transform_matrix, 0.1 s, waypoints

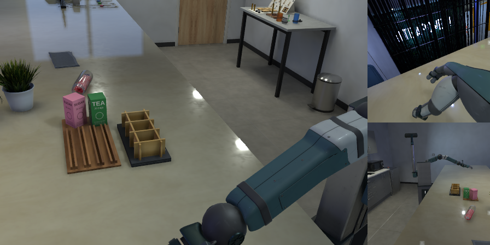R -60 -850 1168, 44 -72 -54, -86 -52 0, 76, tips 15 1 124, 24 92 125, 6 92 125. Base. Camera 243 -990 1712, -67 57 -48, 62 78 5
matrix: 0.276 -0.855 0.438 -0.060 -0.461 -0.518 -0.721 -0.850 0.843 -0.003 -0.537 1.168; gripper: 0.076; thumb: 0.015 0.001 0.124; index: 0.024 0.092 0.125; middle: 0.006 0.092 0.125
base: 0.000 0.000 0.000

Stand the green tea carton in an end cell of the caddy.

matrix: 0.276 -0.857 0.436 -0.060 -0.461 -0.516 -0.722 -0.850 0.843 -0.002 -0.538 1.168; index: 0.024 0.093 0.125
base: -0.001 0.000 -0.004
